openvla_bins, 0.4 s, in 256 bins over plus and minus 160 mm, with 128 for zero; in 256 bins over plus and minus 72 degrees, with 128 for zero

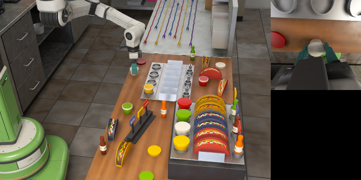R -6 -123 2038, 4 82 57, 2 57 -82, 54. Base. Camera 1917, -4 -82 -57

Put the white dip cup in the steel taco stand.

127 128 128 128 128 128 139 128 128 128
